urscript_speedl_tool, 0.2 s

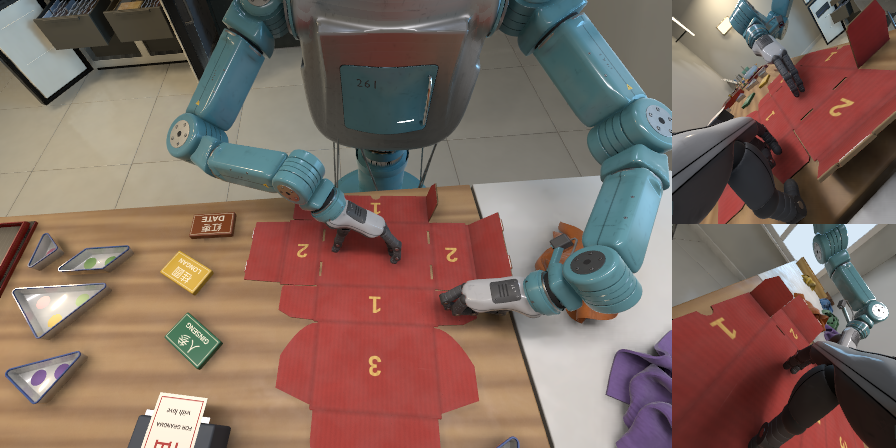R 14 619 324, 0 98 -18, 99 -3 -17, 96, tips 15 -12 123, 21 102 125, 4 106 125. L 198 630 201, -9 100 0, 99 9 -7, 26, tips 16 -18 106, 16 -75 107, 6 -43 74. Base. Camera 633, -6 84 53, 100 7 0

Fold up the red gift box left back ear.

speedl(in_tool([0.000, 0.000, 0.000, 0.00, 0.00, 0.00]), a=5) # right
rq_move(26) # right
set_thumb([0.000, -0.005, -0.005]) # right
set_index([0.000, 0.005, 0.000]) # right
set_middle([0.000, 0.000, 0.000]) # right
speedl(in_tool([0.002, -0.024, 0.018, 0.00, 0.00, 0.00]), a=5) # left
rq_move(187) # left
set_thumb([0.000, 0.000, 0.000]) # left
set_index([0.000, 0.000, 0.000]) # left
set_middle([0.000, 0.000, 0.000]) # left
set_base([0.000, 0.000, 0.00])
